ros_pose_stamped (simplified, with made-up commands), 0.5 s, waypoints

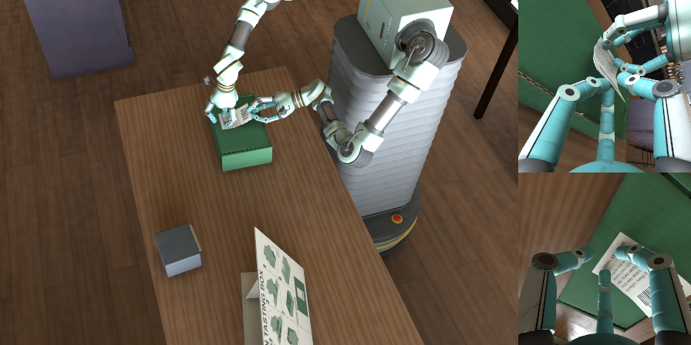R 626 -21 102, 14 -1 -99, -99 3 -14, 32, tips 0 -24 146, 20 12 147, -21 12 147. L 514 -7 110, 92 -18 -35, 35 -7 94, 9, tips 0 26 147, 5 3 144, -6 2 143. Base. Camera 905 1323 1586, -18 -58 -80, -96 29 1
right_pose: {position: {x: 0.6264, y: -0.0211, z: 0.1021}, orientation: {x: -0.693, y: 0.717, z: -0.050, w: 0.047}}
right_gripper: {position: 0.0321}
right_thumb: {thumb_x: 0.0000, thumb_y: -0.0241, thumb_z: 0.1461}
right_index: {index_x: 0.0204, index_y: 0.0123, index_z: 0.1467}
right_middle: {middle_x: -0.0208, middle_y: 0.0123, middle_z: 0.1466}
left_pose: {position: {x: 0.5144, y: -0.0071, z: 0.1096}, orientation: {x: 0.636, y: 0.521, z: 0.361, w: 0.440}}
left_gripper: {position: 0.0094}
left_thumb: {thumb_x: 0.0000, thumb_y: 0.0264, thumb_z: 0.1466}
left_index: {index_x: 0.0047, index_y: 0.0026, index_z: 0.1438}
left_middle: {middle_x: -0.0061, middle_y: 0.0018, middle_z: 0.1431}
base: {forward: 0.0000, left: 0.0000, turn_left: 0.000}

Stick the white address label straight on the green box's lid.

right_pose: {position: {x: 0.6253, y: -0.0213, z: 0.0974}, orientation: {x: -0.693, y: 0.718, z: -0.049, w: 0.048}}
right_gripper: {position: 0.0327}
right_thumb: {thumb_x: 0.0000, thumb_y: -0.0242, thumb_z: 0.1461}
right_index: {index_x: 0.0198, index_y: 0.0136, index_z: 0.1475}
right_middle: {middle_x: -0.0208, middle_y: 0.0113, middle_z: 0.1476}
left_pose: {position: {x: 0.4846, y: -0.0025, z: 0.1135}, orientation: {x: 0.635, y: 0.522, z: 0.362, w: 0.440}}
left_gripper: {position: 0.0128}
left_thumb: {thumb_x: 0.0000, thumb_y: 0.0263, thumb_z: 0.1462}
left_index: {index_x: -0.0085, index_y: 0.0052, index_z: 0.1353}
left_middle: {middle_x: 0.0054, middle_y: 0.0033, middle_z: 0.1368}
